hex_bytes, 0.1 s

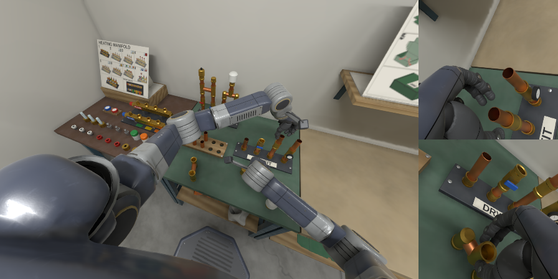R 183 583 279, 0 100 0, 51 0 86, 22, tips 15 29 124, 24 66 125, 6 66 125, -10 41 58, -21 40 53. L 318 455 397, 1 100 -1, -92 1 -40, 41, tips 15 -19 124, 24 -74 125, 6 -75 125, -10 -41 64, -21 -38 58. Base. Head 22 51. Camera 1444, 0 78 63, 100 0 0

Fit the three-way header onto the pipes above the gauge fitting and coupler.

800800800800800800EBE8008008008008008008008008007F48097EE7FD80A7EA7CD8557C17FF7FF8389478008008008008008008008008008008008007FE7F8810800800800800800
